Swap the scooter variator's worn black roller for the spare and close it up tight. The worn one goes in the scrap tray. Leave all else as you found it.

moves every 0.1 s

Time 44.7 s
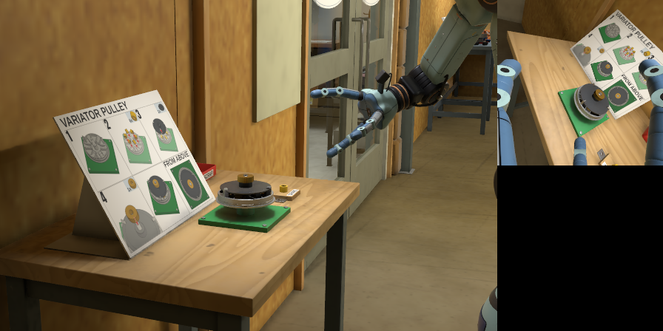C513 R545567620414532461458497591142t500418647i571541647m429541647e618494579

hold
B501498500
B505492500
B510484500
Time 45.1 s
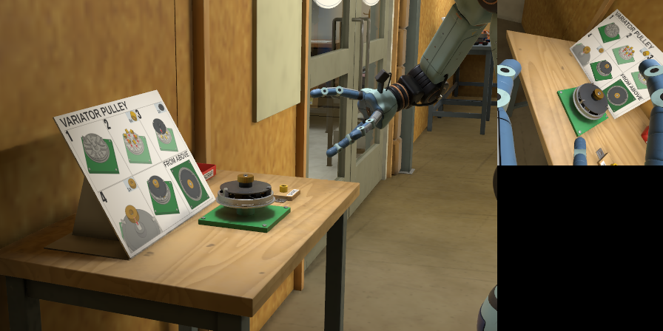C513 R545567621414532461458496591142t500418647i571541647m429541647e618494580

B515476500
B518471500
B520469500
B520469500
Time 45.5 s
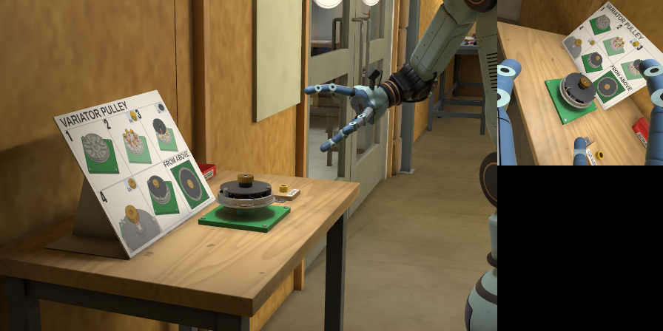C513 R543567637414532461458497591142t500418647i571541647m429541647e616494594

B519471500
B516476499
B511482499
B506489500
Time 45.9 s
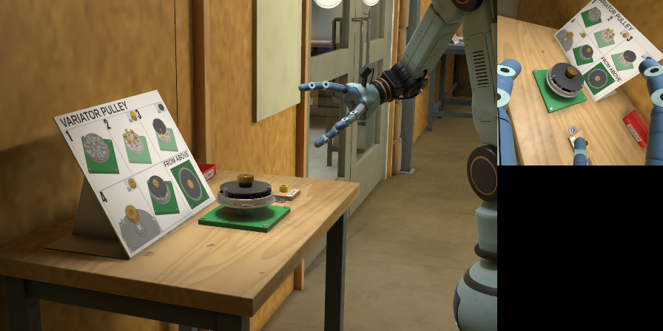C513 R541567648414532461458497591142t500418647i571541647m429541647e614494607

hold
hold
hold
hold
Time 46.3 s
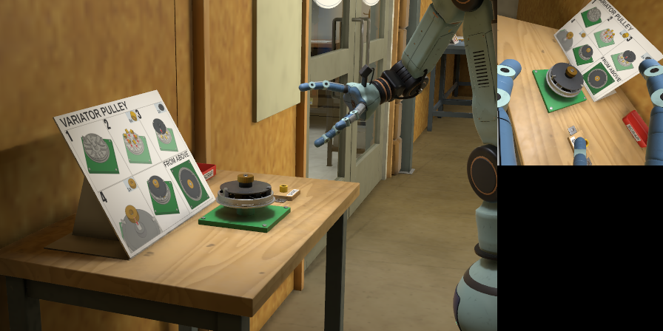C513 R541567648414532461458497591142t500418647i571541647m429541647e614494608

hold
hold
hold
R495500498501501495500t500509500i492495500m508495500
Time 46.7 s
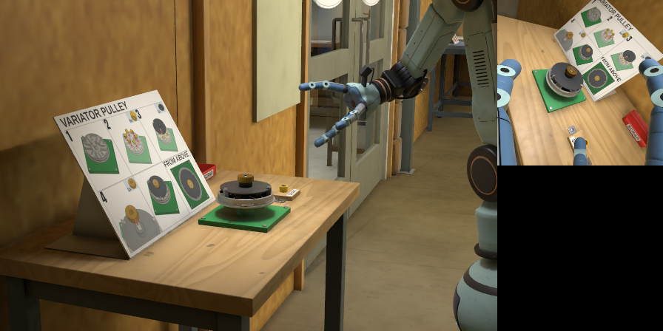C513 R541567648414533461458497591142t500419647i570541647m430541647e614494608

R489501495502501490500t500512500i490494500m510494500
R483502491503501485500t500511500i491495500m509495500
R478503490503502481500t500508499i491495499m509495499
R476503489504504479500t500506500i491495500m509495500
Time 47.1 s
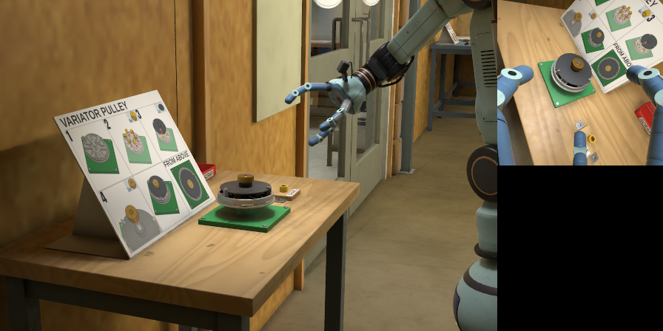C513 R533569645424554464460504592116t500433647i557533647m443533647e617493602

R475503488505505479500t500505500i491495500m509495500
R474503487505505479500t500506500i490494500m510494500
R473504488505505478500t500507500i490494500m510494500
R472505488506505478500t500508500i490494500m510494500
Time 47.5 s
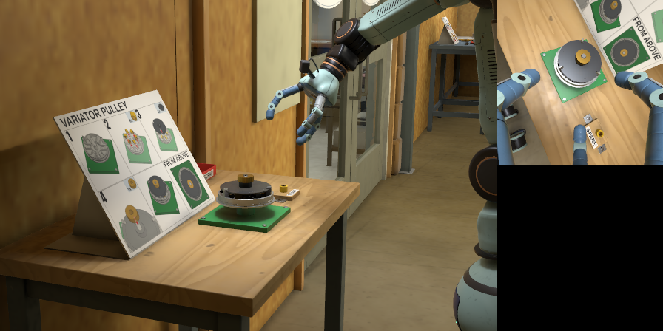C513 R522572640444578474469509595093t500441647i545526647m455526647e619492602

R472506487506506479500t500508500i490494500m510494500
R472506487506506480500t500508500i490494500m510494500
R472508487507506480500t500508500i489494500m511494500
R471510487507507480500t500509500i490495500m510494500
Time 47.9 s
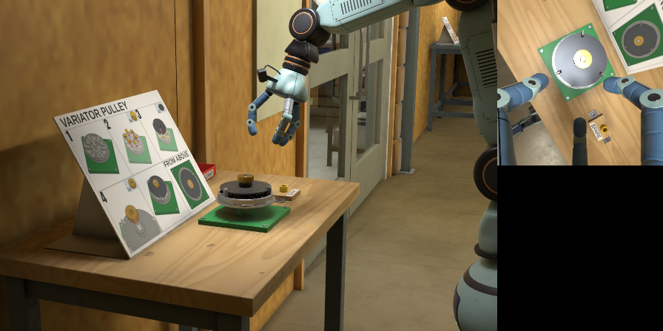C513 R511575635469594486480508598067t500451647i533519647m467519647e609495609

R471511487508507480500t500512500i495497500m505497500
R473512488508507482500t500512500i496498500m504498500
R476513488507506485500i499499500m501500500
R480512490505504488500t500507498i488493496m512493496
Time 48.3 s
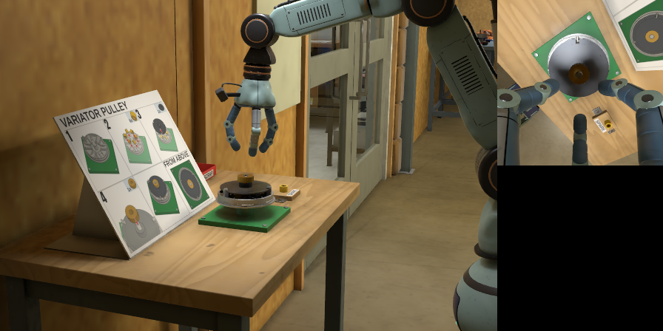C513 R500581630494600498490502600051t500464647i528516647m472516647e589502612

R486510493504503491500t500504500i499500500m501500500
R493506497t500508498i492495497m508495497
Rt500501501i505503502m495503502
R500499500500500500500i504502501m496502501
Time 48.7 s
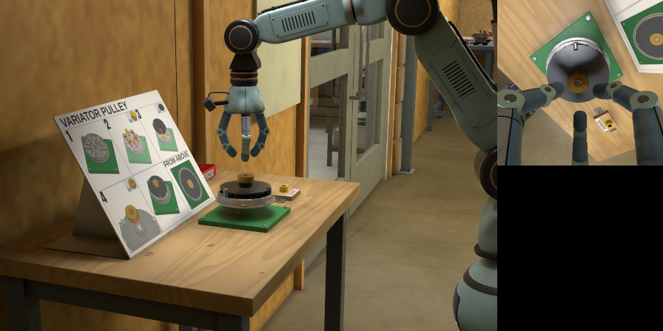C513 R498583629500600500492500600041t500470646i524514646m476514646e582507612

R500500500
hold
hold
hold
R501509499
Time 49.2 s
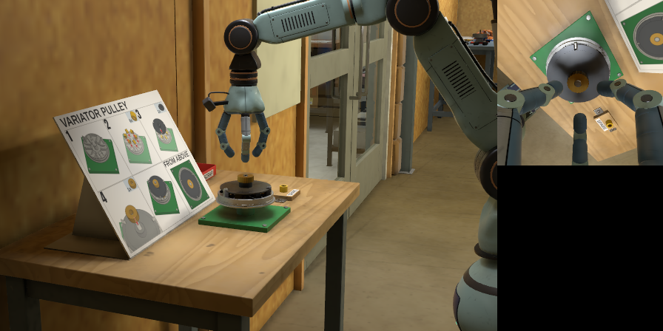C513 R498583629500600500492500600047t500468647i527516646m473516646e581507612

R502519499
R502524499
R501523499
R501519500
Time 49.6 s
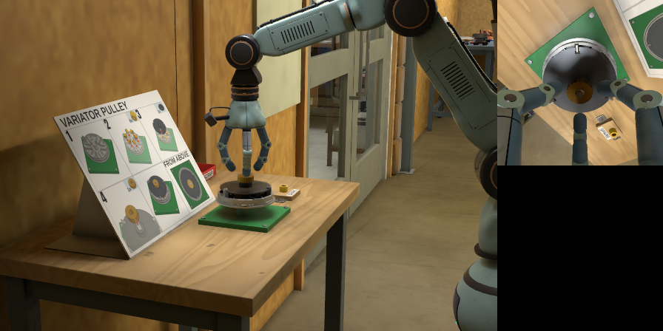C513 R498591628500600500492500600047t500468647i527516646m473516646e580508613

R500514500t500505500i496498500m504498500
R500508500
R500505500t500506500i496498500m504498500
Rt500505500i496498500m504498500
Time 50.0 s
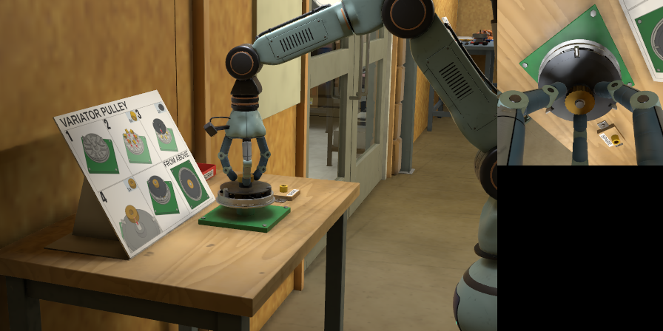C513 R498596628500600500492500600038t500473647i524514646m476514646e579508613

Rt500505500i496498500m504498500
Rt500503500i496498500m504498500
Rt500500499i496497500m500499500
Rt500507497i494496497m507496497
Rt500513495i487492493m514492493
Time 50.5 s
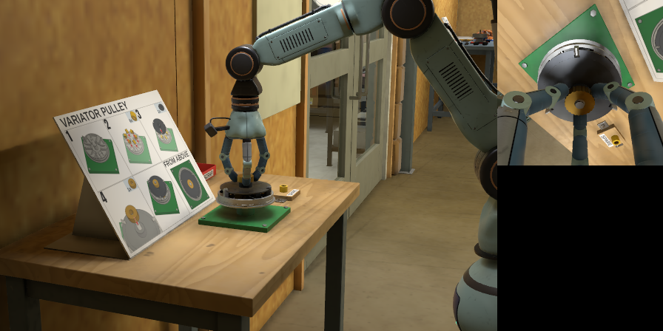C513 R498596628500600500492500600032t500476647i520512647m479512647e579508613

R500500500500497500500
R500499500500479500500
R500499500500459500500i488492494m514492494
R500499500500450500500t500512495i487492494
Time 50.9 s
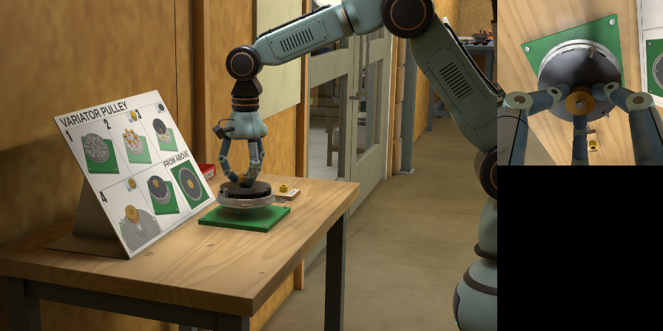C513 R498596628500600500453500588030t500477647i520512646m479512646e579508613

R500499500500449500500t500513494i486491492m516491492
R500499500500450500500t500515493i484490491m518490491
R500499500500449499500t500516493i483489490m519489490
R500499500500448499500i483489491
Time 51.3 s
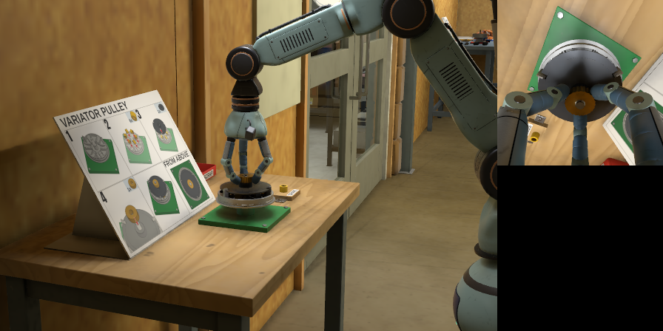C513 R498596628500600500405500532030t500477646i519512646m480512646e579508613

R500499500500449500500
R500499500500448500500
R500499500500448500500
R500499500500449500500
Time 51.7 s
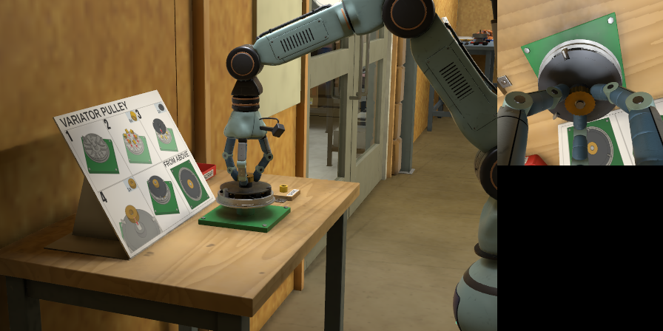C513 R498596628500600500410500457030t500477646i519511646m480512646e580508613

R500499500500448500500
R500499500500448499500
R500499500500448499500
R500499499500448500500
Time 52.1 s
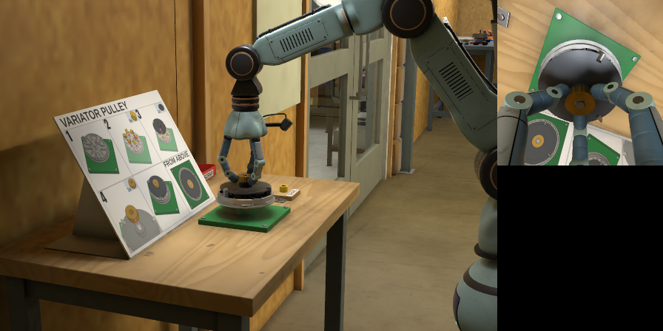C513 R498596628500600500465500406030t500477646i520511646m480512646e579508613

R500499499500450500500
R500499500500448500500
R500499500500449500500
R500499499500448500500
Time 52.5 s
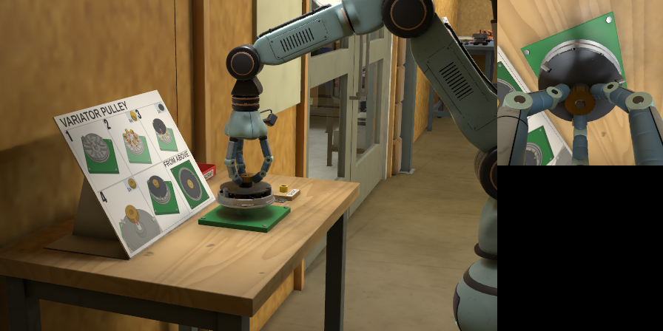C513 R498596628500600500540500408030t500477646i520511646m480512646e580508613

R500499499500450500500
R500499500500455500500
R500499500500464500500t500512495i486492493m513492493
R500499500500473500500t500504499i495497498m505497498
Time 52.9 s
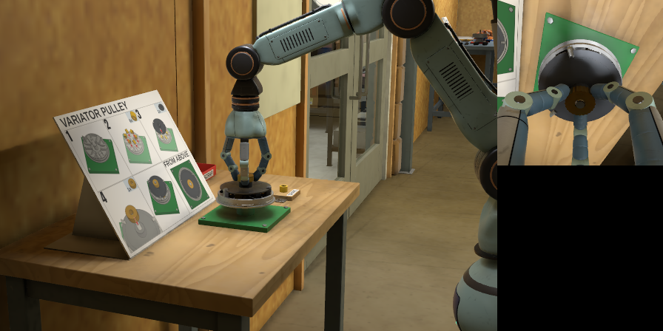C513 R498596628500600500586500448030t500477646i520511646m480512646e580508613

R500499499500487500500t500499500i501500500m499500500
R500499499500514500500t500497500i503501500m498501500
R500500500500541500500t500495500i504502500m496502500
R500500500500553500500t500494500i505503500m495503500
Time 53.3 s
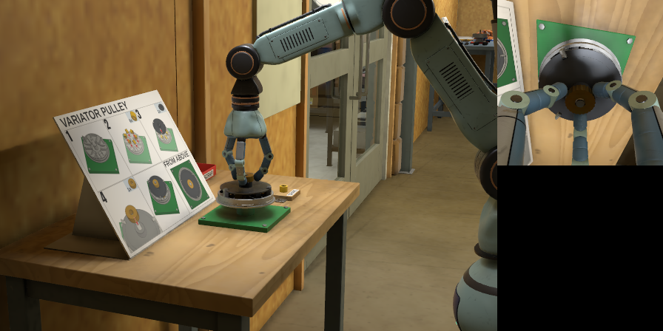C513 R498596628500600500564500424038t500473647i524513646m477513646e580508613

R500500500500556500500i503503500
R500500500500555500500t500498500
R500500500500555500500
R500500500500556500500
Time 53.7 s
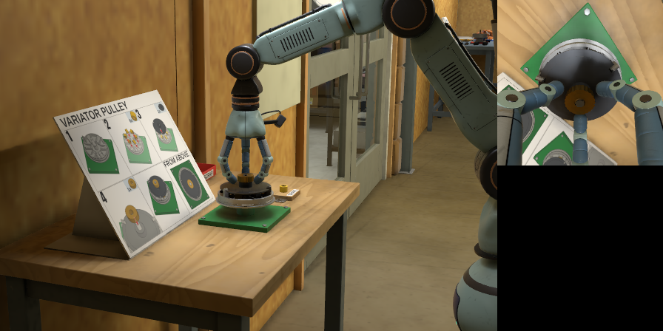C513 R498596628500600500487500401045t500469647i526515646m474515646e580508613

R500500500500556500500
R500500500500555500500
R500501500500555500500
R500501500500556500500
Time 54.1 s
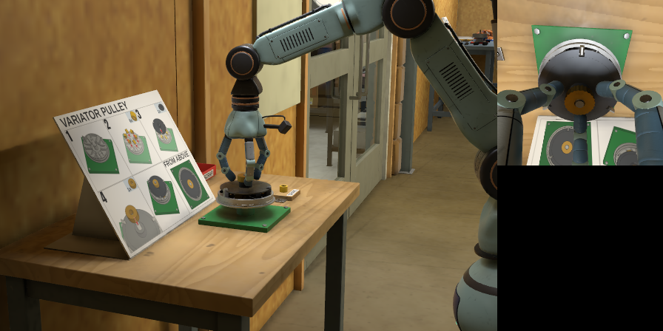C513 R498596628500600500418500443045t500469647i526515646m474515646e580508613

R500500500500556500500
R500499500500557500500
R500500500500555501500
R500500500500555501500
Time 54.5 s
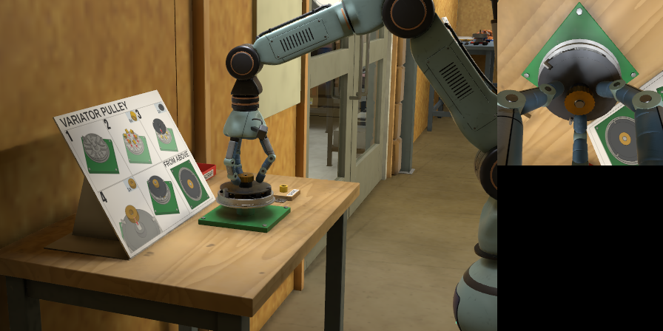C513 R498596628500600500403500523045t500469647i526515646m474515646e580508613

R500500500500555500500
R500500500500555500500
R500500500500555500500
R500500500500555501500
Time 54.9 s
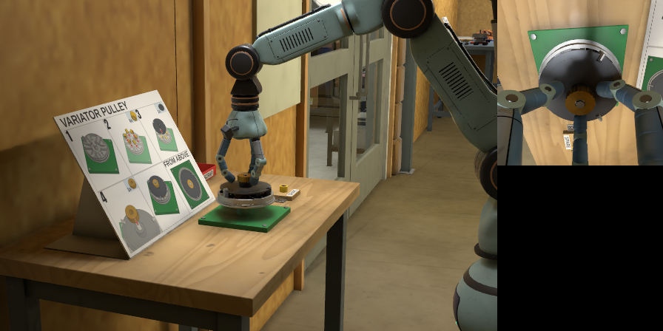C513 R498596628500600500451500587045t500469647i526515646m474515646e579508613

R500500500500555501500
R500500500500556500500
R500500500500556500500
R500500500500555501500
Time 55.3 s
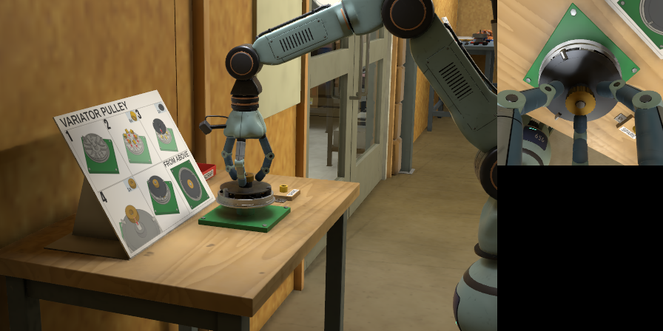C513 R498596628500600500532500595045t500469647i526515646m474515646e579508613

R500500500500556501500
R501500500500557500500
R500500500500554500500
R500500500500547500500
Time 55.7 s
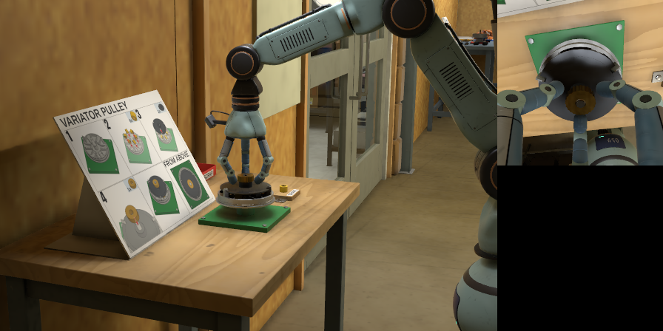C513 R498596628500600500591500542045t500469647i526515646m474515646e580508613

R500500500500538500500t500506500i496497500m504498500
R500500500500527500500
R500500500500517500500t500506499m504498500
R500500500500509500500t500506500i496498500m504497500
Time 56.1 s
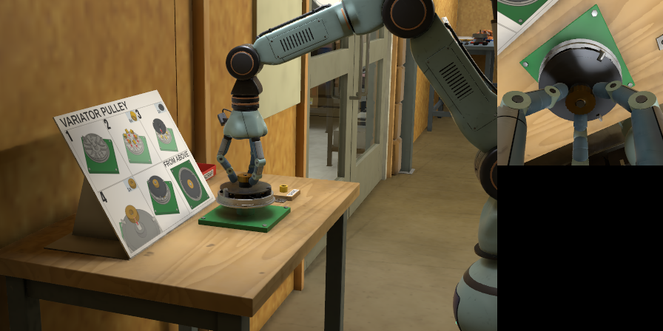C513 R498596628500600500600500507035t500475647i523513646m478513646e580508613

Rt500501500i496498500
Ri500501500m504498500
Rt500505498i496498498m503498498
R500500500500496500500t500511496i489493495m510494495
R500500500500477500500t500513495i486491494m513493494
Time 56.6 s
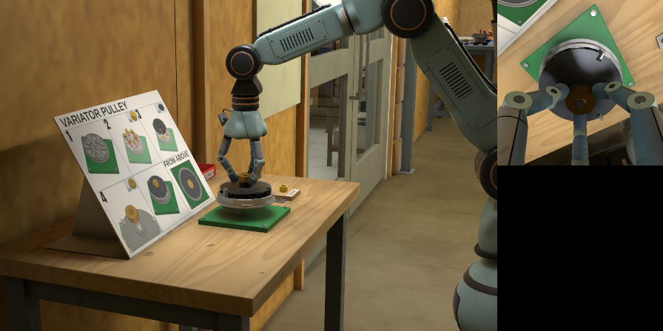C513 R498596628500600500600500508032t500477647i521513646m480512646e580508613

R501500500500456500500
R501499500500446500500t500513495i487491494m513493494
R501499500500444500500t500514494i485490492m515492493
R501500500500444500500t500516493i483489491m516491492
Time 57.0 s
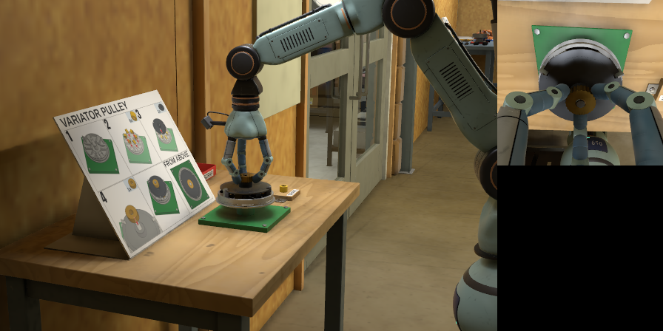C513 R498596628500600500569500572030t500477647i521512646m480512646e580508613

R501500500500443500500i482488490m517490491
R500499500500444499500
R500499500500444499500
R501499500500443500500
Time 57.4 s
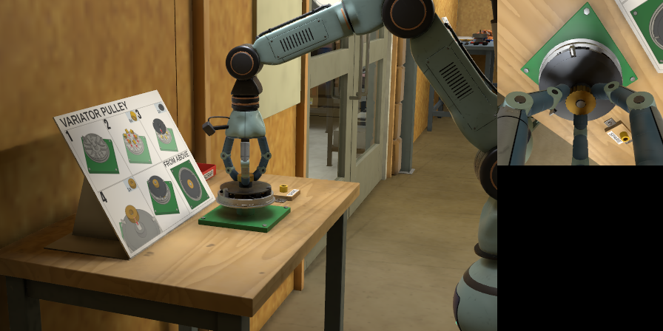C513 R498596628500600500493500600030t500478646i521512646m481512646e580508613

R501499501500443500500
R500499501500445500500
R500499500500445500500
R500499500500443500500
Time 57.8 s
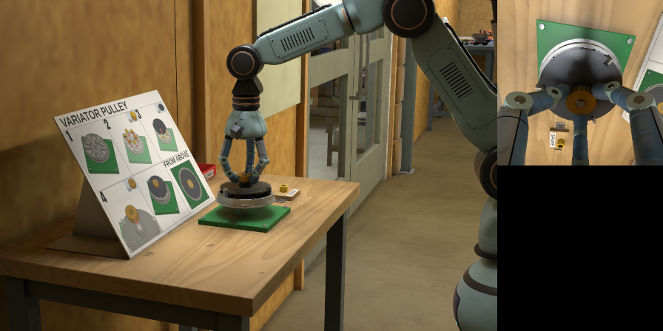C513 R499596628500600500421500561030t500478646i521512646m481512646e580508613

R500499500500445499500
R500499501500445499500
R500499500500444500500
R500499500500445500500
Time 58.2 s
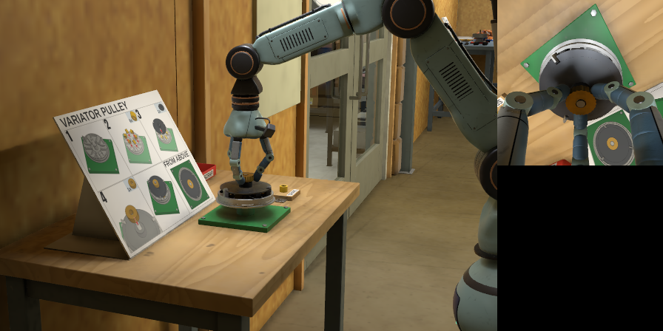C513 R498596629500600500400500493030t500478646i521512646m481512646e580508613

R500499500500443500500
R500499500500444500500
R500499500500445500500
R500499500500444500500
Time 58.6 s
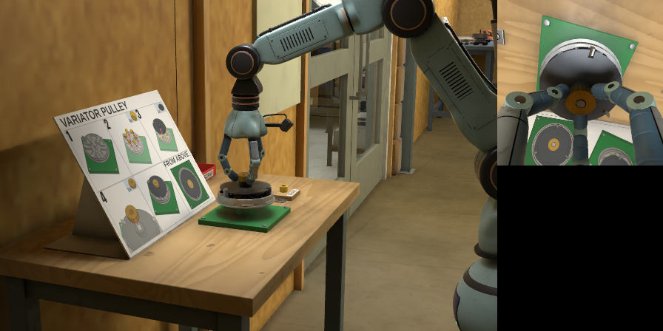C513 R498596629500600500447500415030t500478646i521512646m481512646e580508613

R500499500500444500500
R500499500501444500500
R500499500501445500500
R500499500500445500500
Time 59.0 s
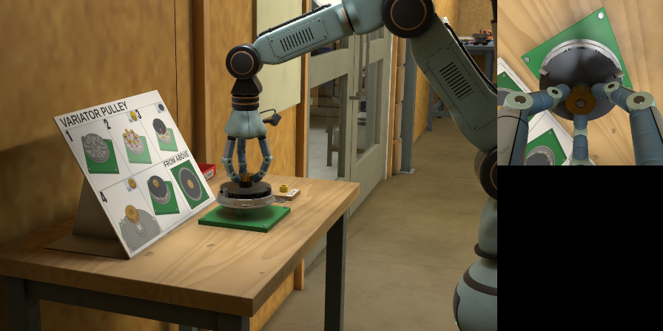C513 R498596628500600500528500404030t500478646i521512646m481512646e580508613

R500499500500446499500
R500499500500453500500
R500499500500462500500t500512495i486491493m513492494
R501499500500472500500t500504498i495497498m504497498
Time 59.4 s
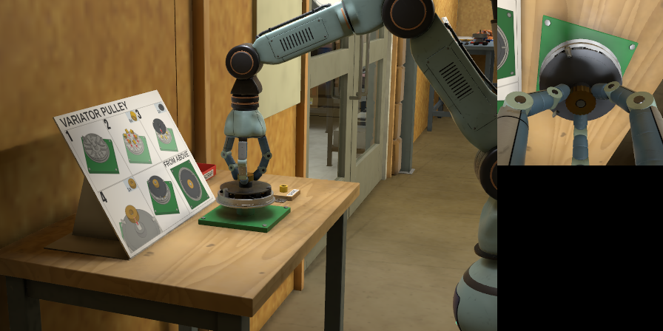C513 R498596628500600500583500444030t500478646i521512646m480512646e580508613

R500500500500486500500t500499500i501500500m499501500
R500500500500514500500t500497500i503501500m498502500
R500500500500541500500t500496500i504502500m496503500
R500500500500554500500t500493500i505503500m494503500
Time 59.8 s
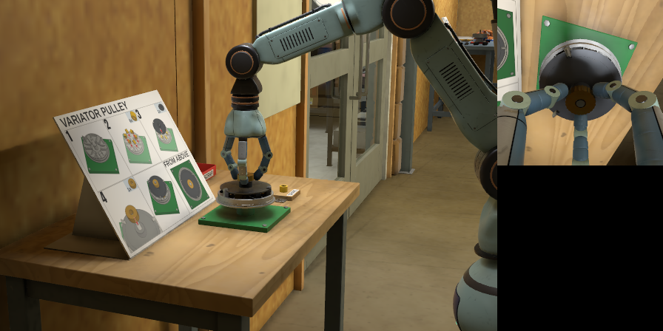C513 R498596628500600500579500439035t500475647i523513646m478513646e579508613

R500500500500556500500t500495500i503502500m496502500
R500500500500555500500
R500500500500556500500
R500500500500556500500
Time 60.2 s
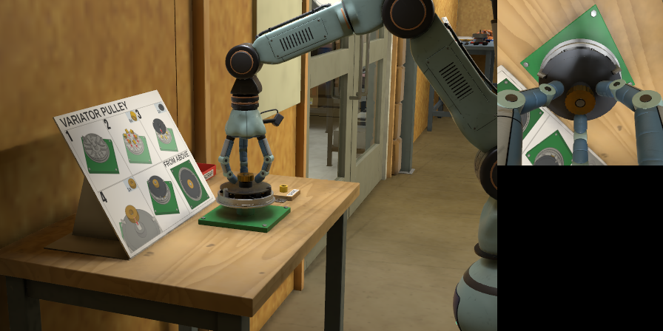C513 R498595628500600500497500400045t500469647i526515646m474516646e579508613

R500500500500555500500
R500500500500555500500
R500500500500556500500
R500500500500556501500
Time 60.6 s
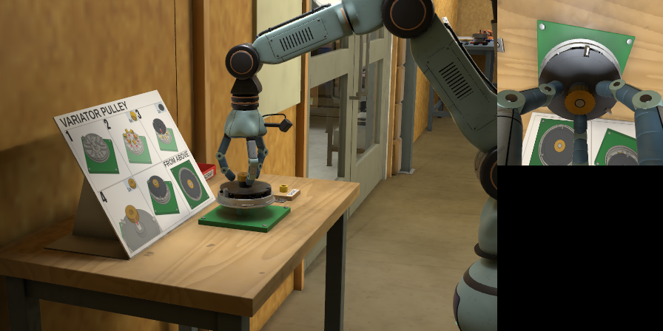C513 R498596628500600500424500435045t500469647i526515646m474516646e579508613

R500500500501556501500
R501500500500556500500
R501500500499555500500
R500500500500557500500
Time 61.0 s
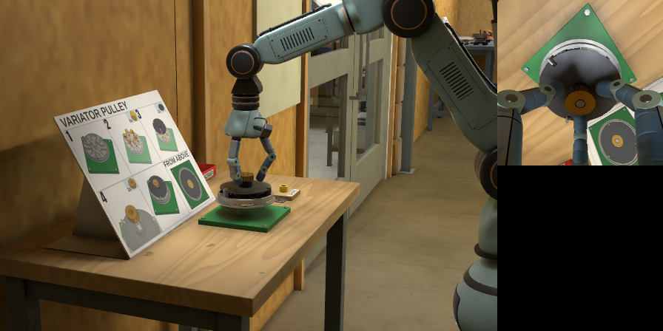C513 R498596628500600500400500502045t500469647i526515646m474516646e580508613

R500500500500556500500
R500500500500555500500
R500500500500555500500
R500500500500556501500
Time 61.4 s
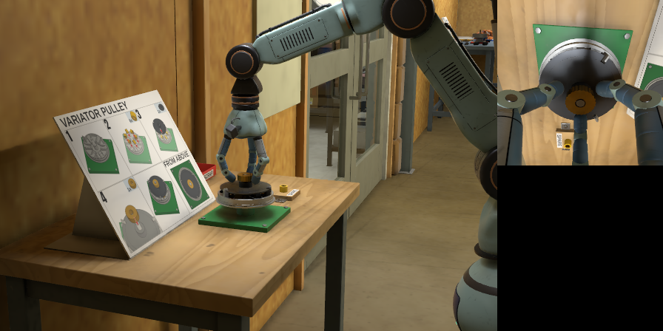C513 R498595628500600500442500581045t500469647i526515646m474516646e580508613

R500500500500557501500
R500500500500556500500
R500500500500556500500
R500500500500555500500
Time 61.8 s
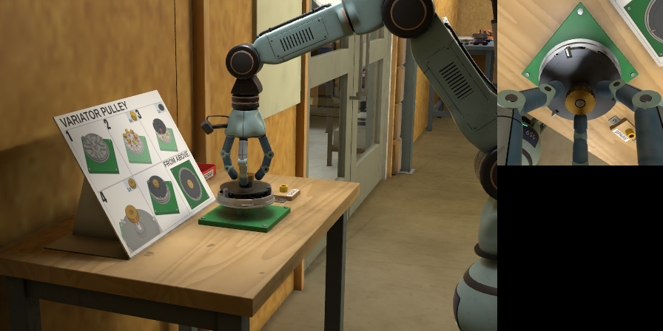C513 R498596628500600500522500597045t500469647i526515646m474516646e580508613

R500500500500556500500
R500500500501556500500
R500500500501554500500
R500500500500547501500
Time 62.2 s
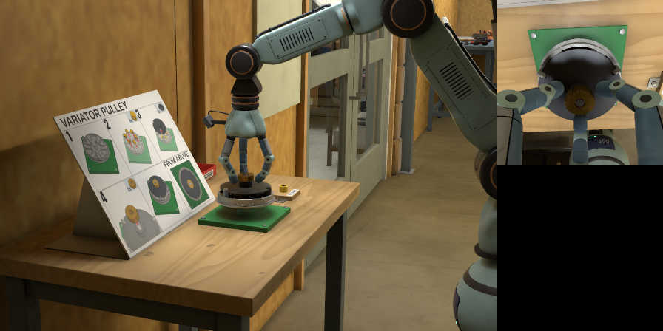C513 R498596628500600500587499550045t500469647i526515646m474516646e580508613

R500500500500538501500t500505500i496498500m503498500
R500500500500527500500
R500500500500517500500t500505500
R500500500500509500500t500505500i496498500m503498500
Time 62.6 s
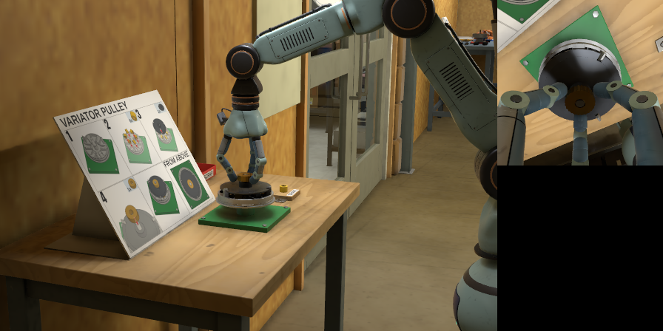C513 R498596628500600500599500511038t500474647i523513646m476514646e580508613

Rt500505500i496498500m503498500
Rt500500499m503498501
Rt500499499i501500500m503498500
R501500500500496500500t500507497i494496497m506496497
